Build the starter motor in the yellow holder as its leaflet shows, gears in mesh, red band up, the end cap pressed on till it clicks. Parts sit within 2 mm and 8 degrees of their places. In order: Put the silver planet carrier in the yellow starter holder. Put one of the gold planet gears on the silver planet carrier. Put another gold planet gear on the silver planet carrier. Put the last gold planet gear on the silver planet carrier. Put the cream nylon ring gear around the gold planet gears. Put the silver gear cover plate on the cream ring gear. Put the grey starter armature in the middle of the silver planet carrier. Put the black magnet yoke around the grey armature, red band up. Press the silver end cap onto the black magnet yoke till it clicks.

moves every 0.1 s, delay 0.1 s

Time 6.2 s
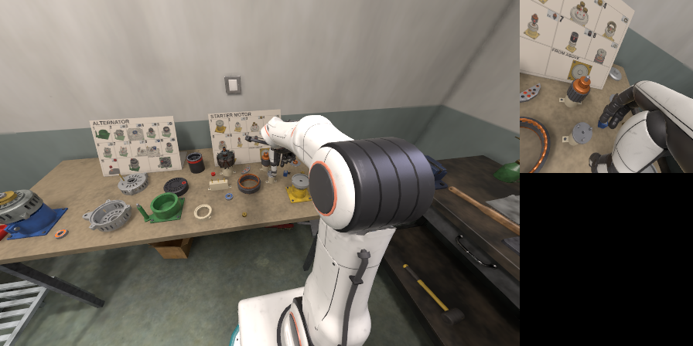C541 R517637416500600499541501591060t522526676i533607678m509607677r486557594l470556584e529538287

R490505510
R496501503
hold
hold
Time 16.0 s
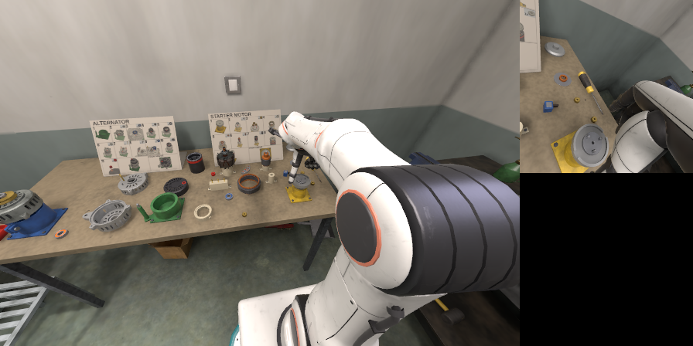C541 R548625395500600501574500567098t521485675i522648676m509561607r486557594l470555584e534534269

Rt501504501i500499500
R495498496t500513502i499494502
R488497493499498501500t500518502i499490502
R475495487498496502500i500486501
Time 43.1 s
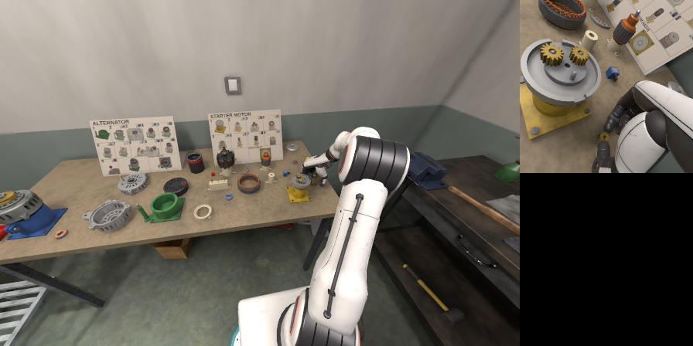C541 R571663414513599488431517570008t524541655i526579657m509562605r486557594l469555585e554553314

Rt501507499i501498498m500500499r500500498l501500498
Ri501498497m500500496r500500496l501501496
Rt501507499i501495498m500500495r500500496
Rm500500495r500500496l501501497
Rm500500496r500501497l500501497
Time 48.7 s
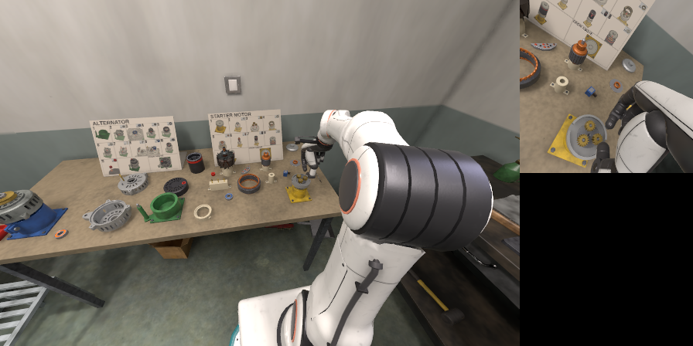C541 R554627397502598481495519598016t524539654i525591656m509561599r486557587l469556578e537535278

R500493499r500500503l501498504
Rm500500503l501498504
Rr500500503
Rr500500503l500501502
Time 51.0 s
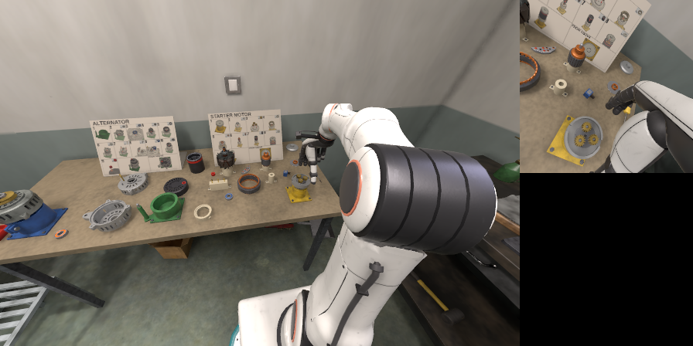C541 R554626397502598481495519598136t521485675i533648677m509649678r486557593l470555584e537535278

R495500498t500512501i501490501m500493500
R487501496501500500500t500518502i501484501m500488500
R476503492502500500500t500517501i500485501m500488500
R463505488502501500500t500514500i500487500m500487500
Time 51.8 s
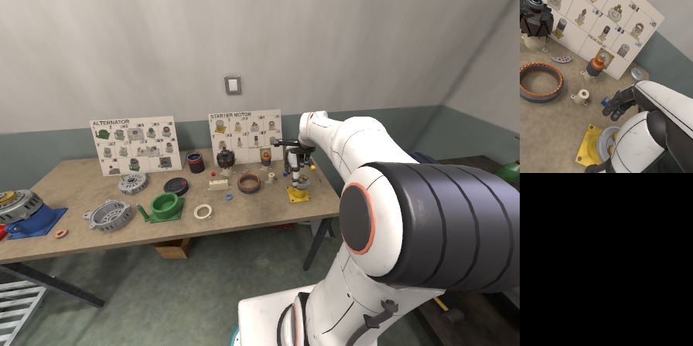C541 R528630389502599486496514599094t521509676i534625678m509624678r486557593l470555584e534534266

R449507484502500501500t500505500i500497500m500499500r500500499l501500499
R449507485502501501500t500501500m500498500r500500501l501500501
R450507485502501501500t500503500i500498500r499500500l501500500
R449508485502500501500t500498500r500500501l500500501
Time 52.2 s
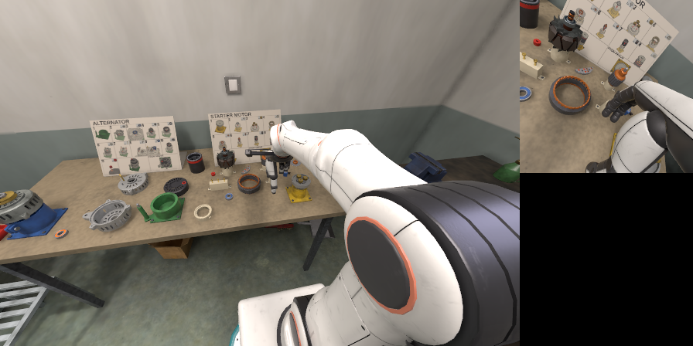C541 R508632384501599489497511599090t521512676i534622678m509623678r486557593l470555584e534534262

R449507485503500501500
R450507485
R449507485502500502500
R450509486502501502500
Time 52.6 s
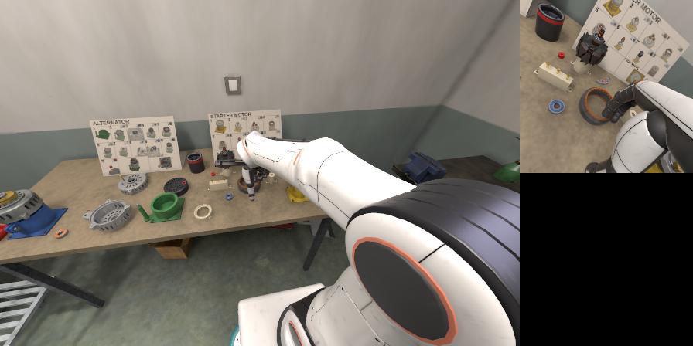C541 R483636377501600493497507600091t521511676i534622678m509623678r486557594l470555585e534534263

R450510485502501502500
R450510485502500501500
R450510485502500501500
R450511486502500501500
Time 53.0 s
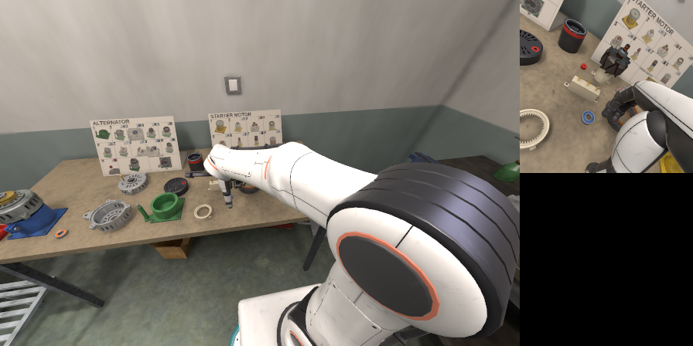C541 R464640372501600497498503600091t521510676i534622678m509623678r486557594l470555585e529534268

R451512486502500502500
R452511486502500502500
R460510488502500501500
R473507492
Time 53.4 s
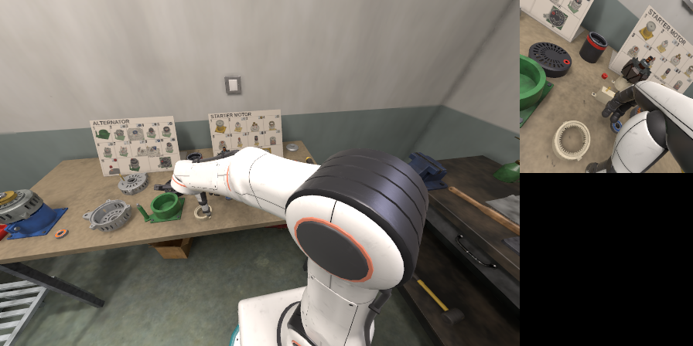C541 R442645366500600500499500600091t521510676i534622678m509623678r486557594l470555585e519536274

R485503495
R495500498
hold
R501499500500500501500
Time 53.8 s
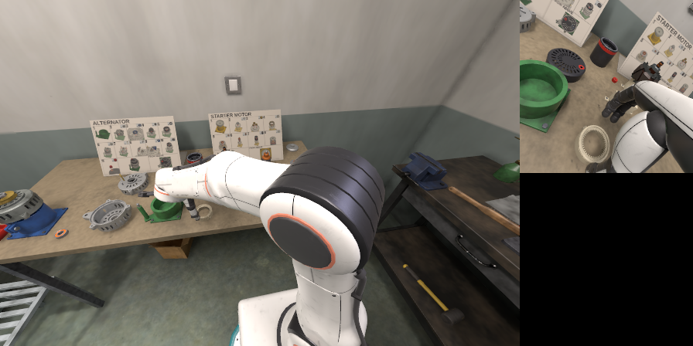C541 R436647364500600500499500600091t521510676i534622678m509623678r486557594l470555585e517537276

hold
hold
R502504500
R502509500
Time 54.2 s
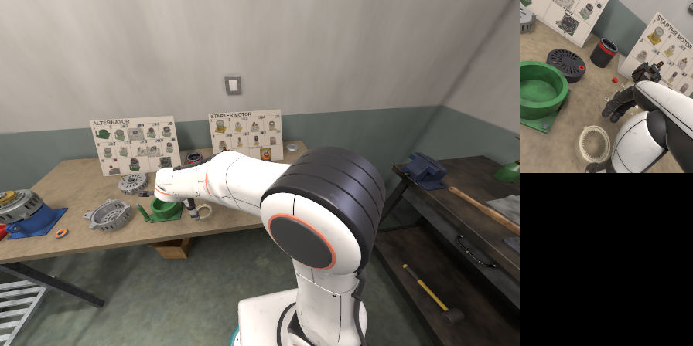C541 R436647364499600501499499600091t521510676i534622678m509623678r486557594l470555585e517537276

R503516500
R503519500
R502517500
R501511500
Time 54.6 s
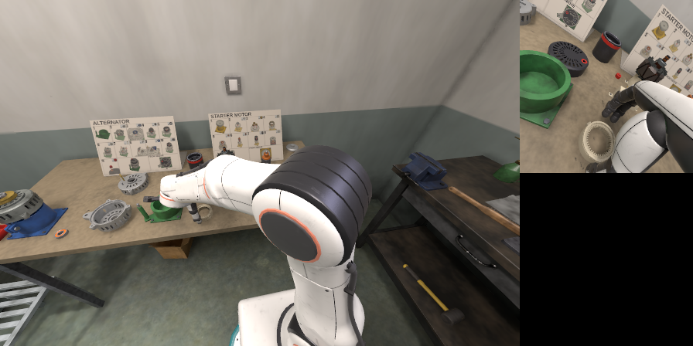C541 R437655364500600500499500600091t521510676i534622678m509623678r486557594l470555585e514538278

R501505499
hold
hold
R501499500
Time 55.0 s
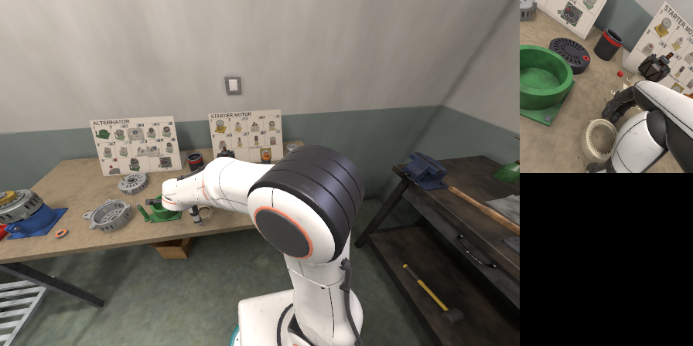C541 R437656364499600500499500600091t521510676i534622678m509623678r486557594l470555585e513538278

hold
hold
hold
R502499500
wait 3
R500499500t500506500i500494500m500494500
Rt500512500i500488500m500489500
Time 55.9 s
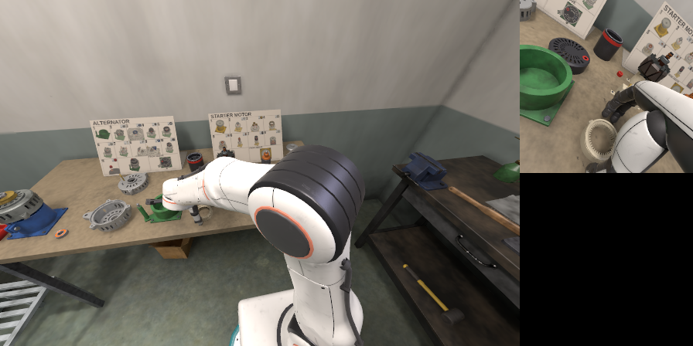C541 R437656364499600501499499600089t521511676i534621678m509622678r486557594l470555585e513538278

Rt500512500i500488500m500488500
Rt500511500i500488500m500488500
Rt501500500i500499500m500500499
Rt501506500i499498500m500500499r500500497l500501497
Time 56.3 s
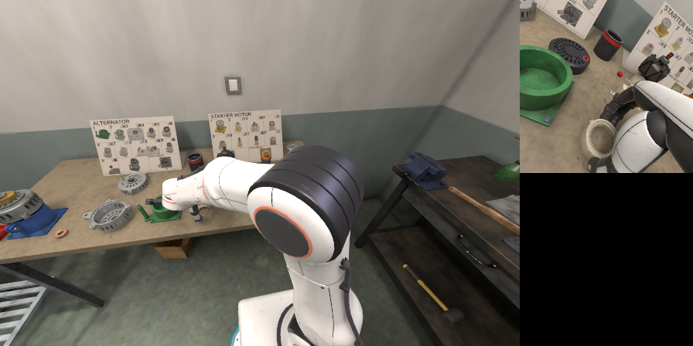C541 R437656364499600500499500600071t521519677i534611678m509611678r486557594l470555585e513538278

Rt501513498i499497499m500498498r500500496l501501496
Rt501514498i499495499m500495499r500500496
Rt501515498i499491499m500492499r500500496l501501496
Ri499490499r500500496
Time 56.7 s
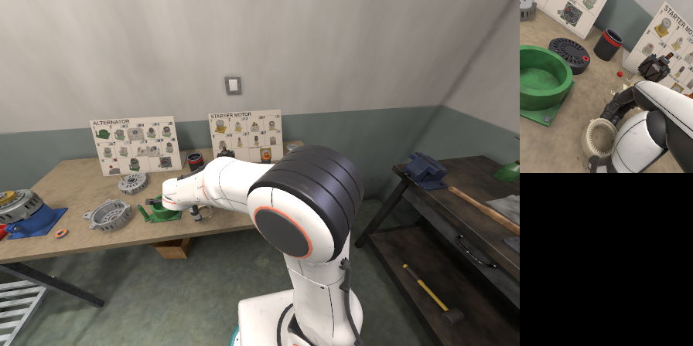C541 R437656364499600500499500600069t522522676i534612678m509612677r486557589l470556580e513538278

Rt500514499r500500496l501501497
Rr500501496l500501497
Rr500501496l500501497
hold
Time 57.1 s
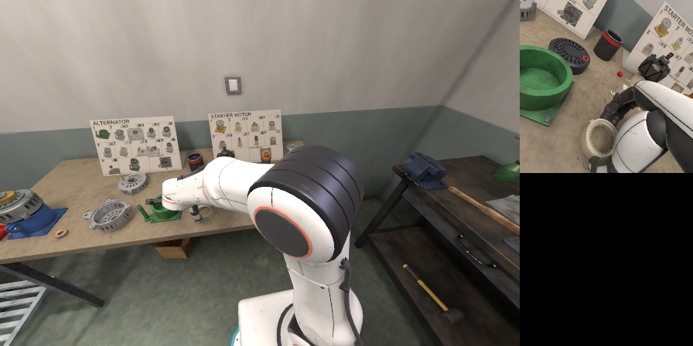C541 R437656364500600500499499600068t521521677i534610678m509611677r486558584l470558576e513538278

R501497499r499501496l500501497
R501492500
R503486500
R514481503500497500500r500502498l500501499
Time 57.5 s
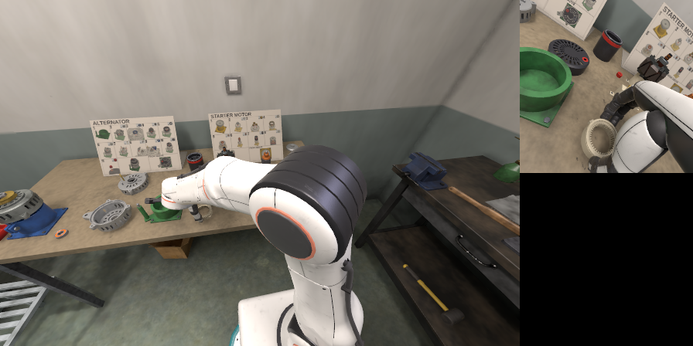C541 R437653364499600501499499600068t521521677i534610678m509611678r486559581l469559573e515537277

R527479506500495500500
R539479510500493501500
R545482512500492500500
R549484512500491500500
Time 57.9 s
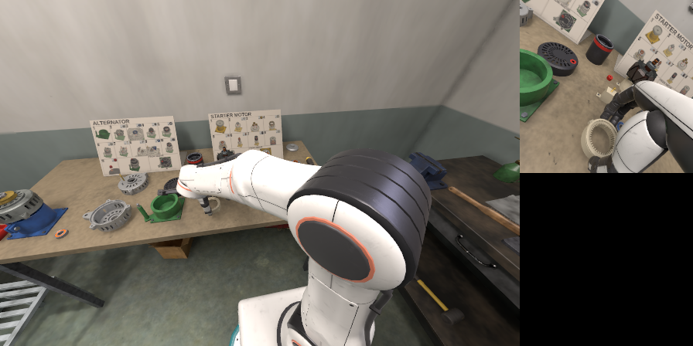C541 R454645369499600501487499599068t521521677i534610678m509611678r486560579l469560572e526535270

R550484512500491500500
R549484512500491500500
R547485512500491499500
R544486512500492499500
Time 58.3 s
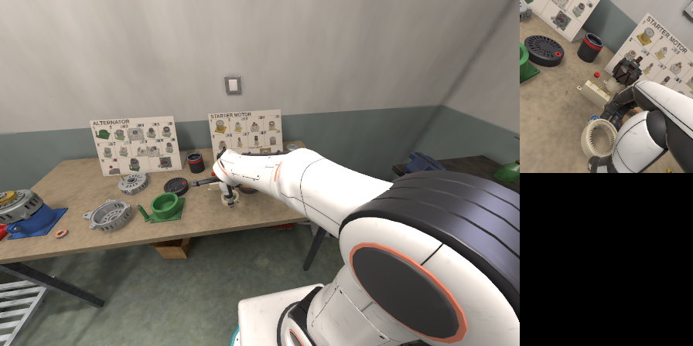C541 R475638375499600500473499596068t521521677i534610678m509611678r486560579l469560572e535534261

R542487511500493499500
R541488510501492499500
R541487510501492499500
R542487510500492499500
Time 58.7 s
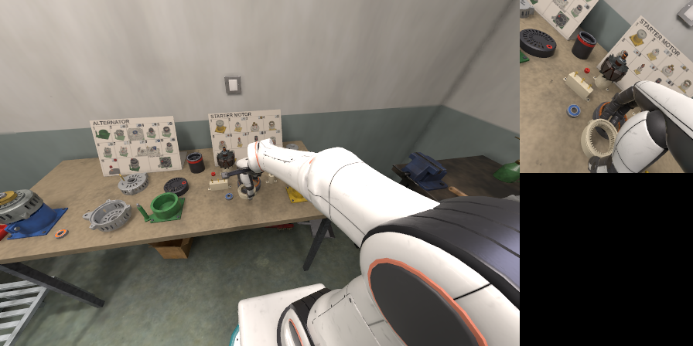C541 R490634379499600501464498593068t521521677i534610678m509611678r486560579l469560572e536534256

R544487511499492499500
R546487512500491499500
R548486513500491499500
R550485513500490499500
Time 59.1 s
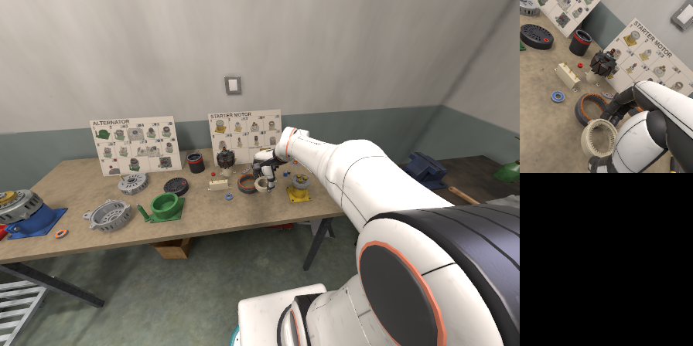C541 R513627385499600501450499587068t521521677i534610678m509611678r486560579l469560572e534534258

R550485513500490499500
R550486513499490499500
R550490513499491499500
R551493514499490499500
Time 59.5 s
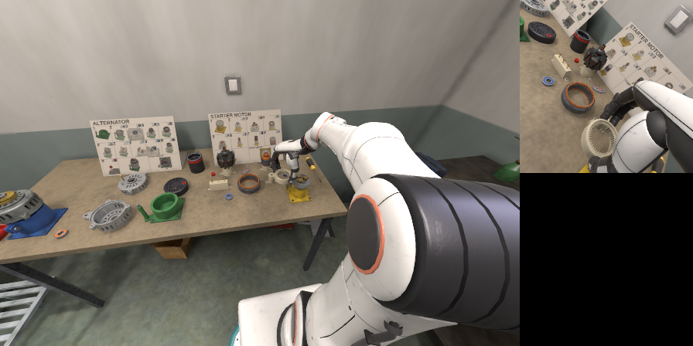C541 R534622391499600502438498578068t521521677i534610678m509611678r486560579l469560572e535534268

R546498512499491499500
R540502510499493499500
R525508506499495499500
R511511502
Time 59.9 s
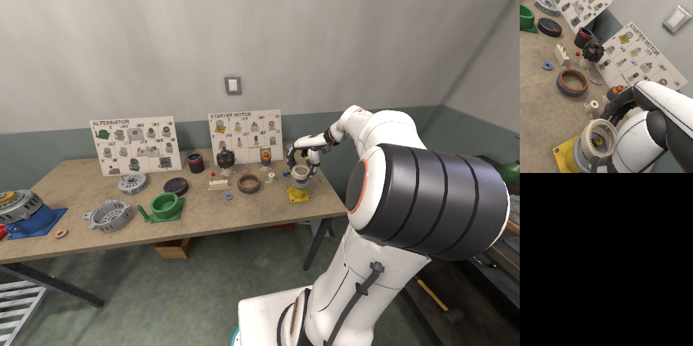C541 R548623395499600501431499572068t521521677i534610678m509611678r486560579l469560572e540536279

R502509500
R499503499
hold
hold
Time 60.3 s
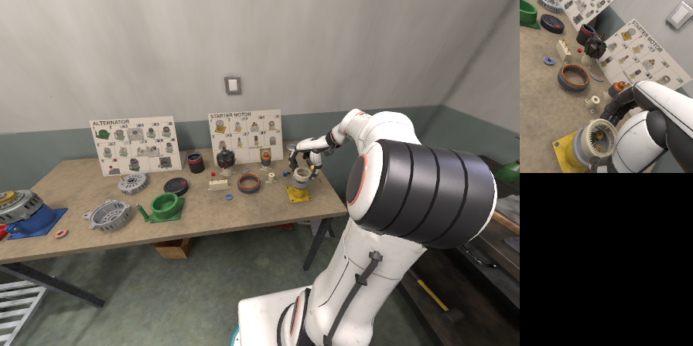C541 R548625395500600501431500572068t521521677i534610678m509611678r486560579l469560572e540536280

hold
hold
hold
R499499498
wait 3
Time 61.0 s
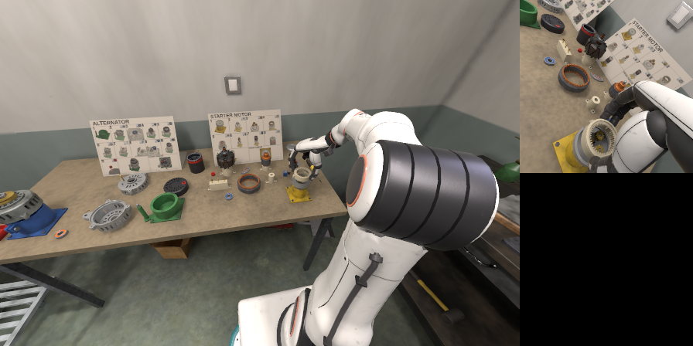C541 R548625394500600501431500572068t521521677i534610678m509611678r486560579l469560572e540536280

R500500500
R500502500501499500500
R500504500
R501505500
R501505500
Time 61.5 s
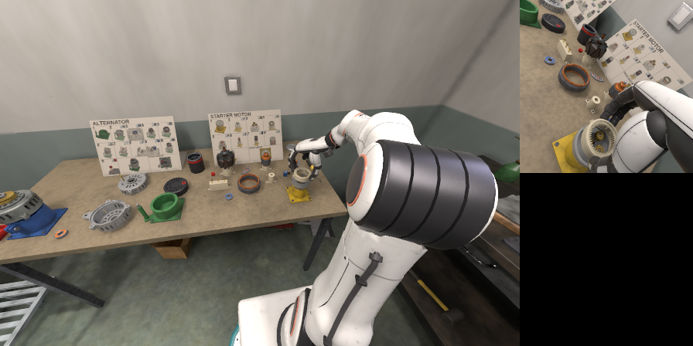C541 R548627395500600501430499571068t521521677i534610678m509611678r486560579l469560572e541536281

R500504500
R500504499
R500504499
R500505499
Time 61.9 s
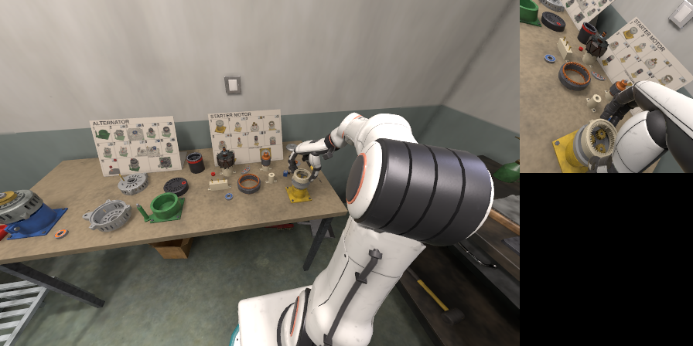C541 R548629395500600501430499571068t521521677i534610678m509611678r486560579l469560572e541536281

R500504499
R500504499
R500504500t502516498m500494499r499501500
R500504500
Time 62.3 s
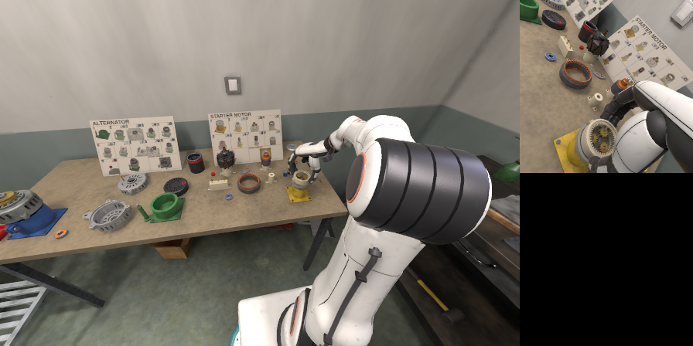C541 R548631395500600501430499571068t521521677i534610678m509611678r486560579l469560572e541537282

R500504499
R500504499
hold
hold
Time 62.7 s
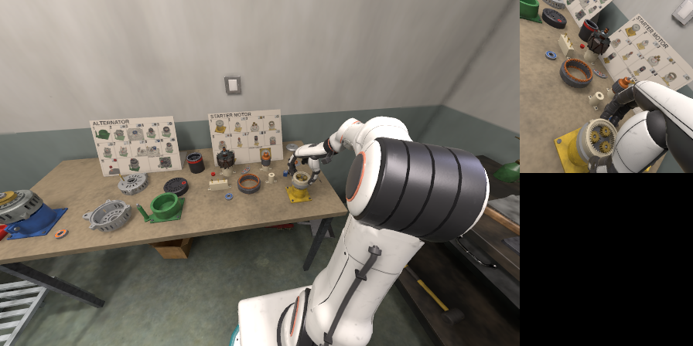C541 R548633395500600502430499571069t521521677i534611678m509611678r485561580l469560572e541537282

Rt500509499i500495500m500496500
R500500499t500502500i500499500m500499500
Rt500499500i500501500m500501500
R500499499t500499500i500501500m500502500
R500495499t500498500i500502500m500502500
R500490499t500498500i500503500m500503500
R500483500t500494500i500507500m500506500r500499502l501498503
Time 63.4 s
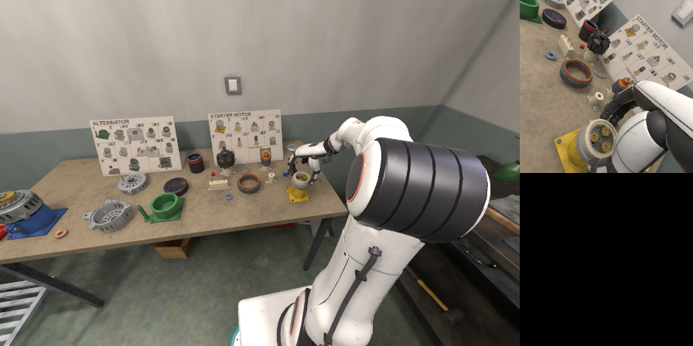C541 R548631395500600502430499571074t521518677i534613678m509614678r485561580l469560572e541536282

R500479500t500495500m500505500r501495505l500498504
R500481499r500497509l501497508
R500487499t500499500r500499505l500499504
R500493499r500500504
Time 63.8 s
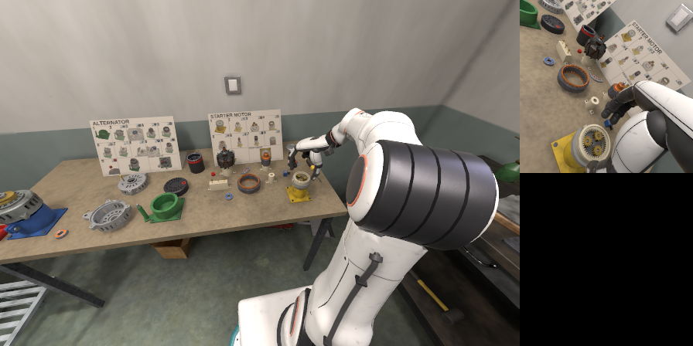C541 R548623395500600502430499571084t521514677i534619678m509619678r486557588l469557579e540536280

Rr500500503l500500502
hold
R500500500r500500503
Rr500500503l501500502 B501500500
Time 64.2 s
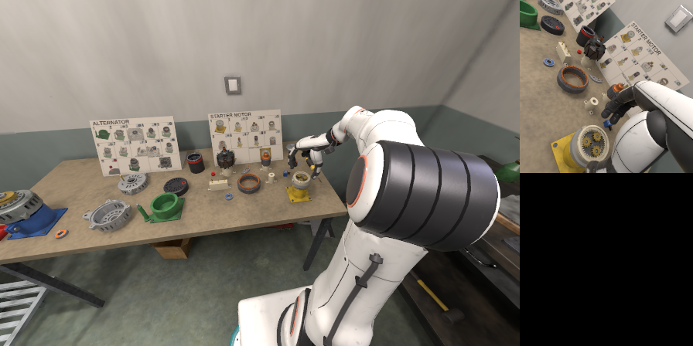C541 R548623395500600501430499571084t521513677i534619678m509619678r486557591l469557581e540536280

Rr500500503l501500502 B508496500
B520489500
Rl501499501 B533481500
Rl500499501 B543476501
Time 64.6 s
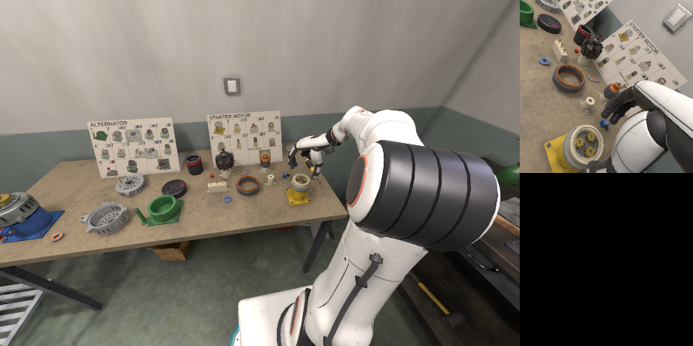C541 R548623395501600502430499571084t521513677i534619678m509619678r486557593l470556583e541536280

B547474501
Rl500500501 B546475500
Rl501500501 B540478500
B529484501
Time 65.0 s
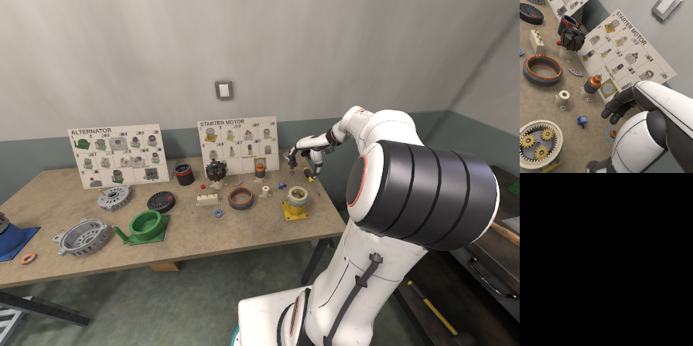C541 R548623395500600501430499571084t521513677i534619678m509619678r486557594l469556584e540536279

B514492500
hold
hold
hold
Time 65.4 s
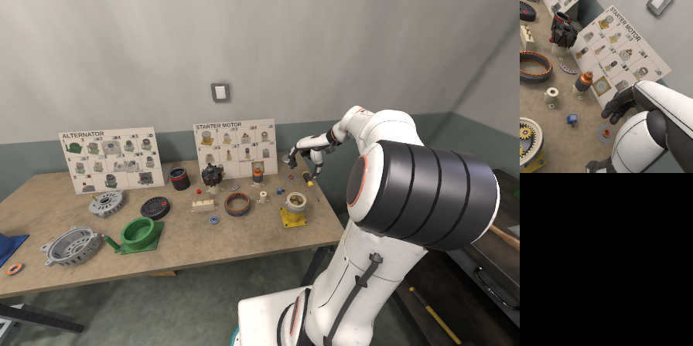C541 R548623395500600501430499571084t521513677i534619678m509619678r486557594l470556585e540536280

hold
hold
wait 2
Rt500499500i499502500m500497499
Rt500491501i496511501m499478491
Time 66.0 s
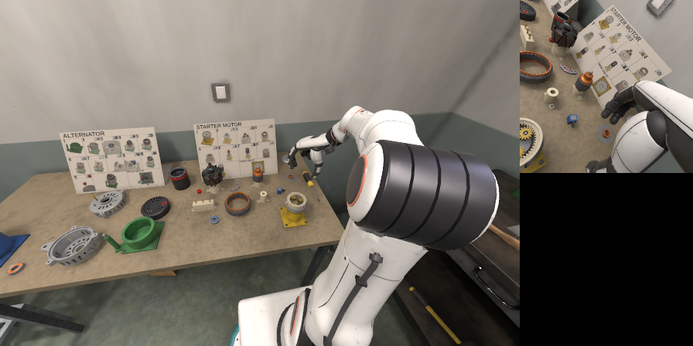C541 R548623395500600501430499571084t521513677i534620678m509618678r486557594l470556585e540536280

Rt500481501i493521501m498457469
Rt500477499i491520499m499453445
Rt500482498i491516497m501467446
Rt500489498i494509497
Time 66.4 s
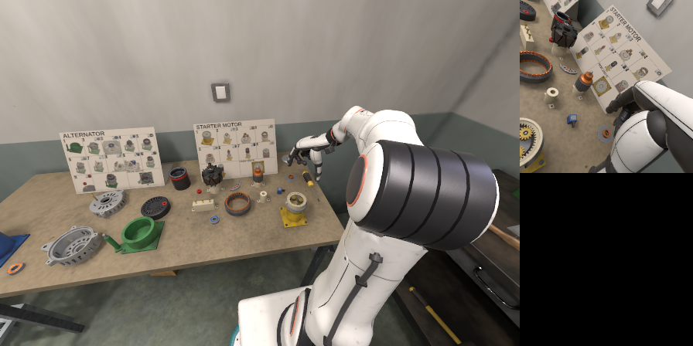C541 R548623395500600501430499571096t521487676i523646677m508563618r486557594l470556585e540536280

Rm501496488
Ri500501500m501499492
Rt500502501i500498501m500501493
R499503503500501500500t500507501i500493501
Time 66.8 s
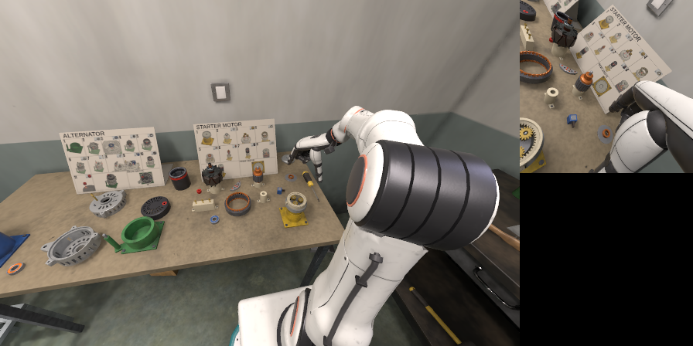C541 R548623395500600501430499572097t521485675i521646677m509562606r486557594l470556585e540536280

R499508508499502499500t500511501i500489501
R498516516498505498500t500513501i500491500
R496523524497507498500i500493499
R495529529496509497500i500492499
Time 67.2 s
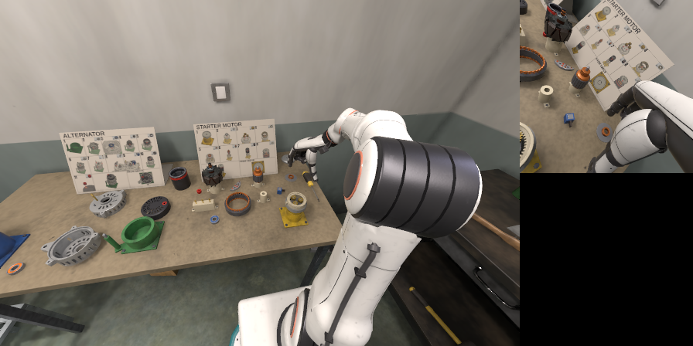C541 R547631403502600497436504577075t521501679i521632678m508562605r486557594l470556585e542538287

R495532532496510497500i500489499
R495532533497510497500t500501498i500489500
R496532533498509496500t500508499i500488500
R495531531498509496500t500511500i500487493
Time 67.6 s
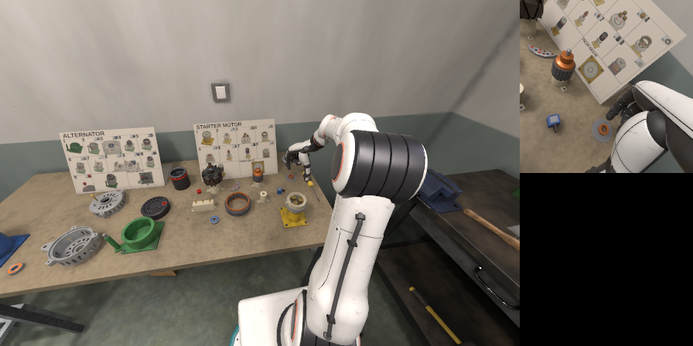C541 R546644416506599489447512584066t521503677i521619678m508562605r486557594l470556585e543544302

R495529530498509497500t500511500i500488489
R496523524499507498500t500512500i501489481
R498515516500505498500t500510498i502490485
R499506508t500510494i501496491
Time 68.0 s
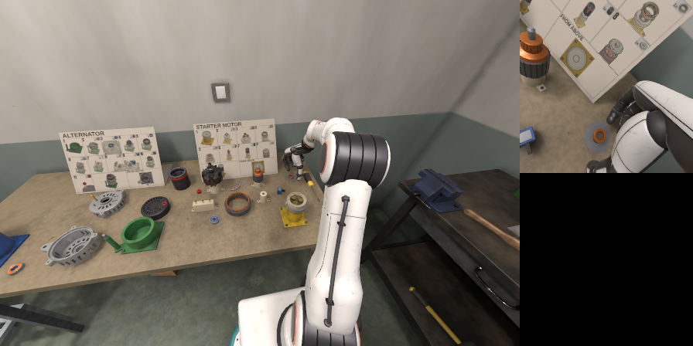C541 R544655426507598484457518589040t521520676i523600657m508562605r486557594l470556585e542550313

R499501503t501510487i501497497
Rt501511480
Rt501510484i500498500
Rt499501501i500497499r500500499l500500499
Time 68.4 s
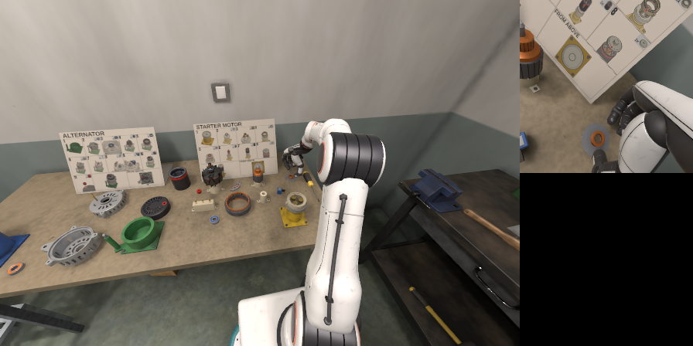C541 R544655427508599485457517589027t523532657i524599656m508562605r486557594l470556585e542551313

Rt499495506i500499500r500500501l500499500
Rt501501497r500500501l500499500
R501502499500501500500r500500501l500500501
R501506499t501503495
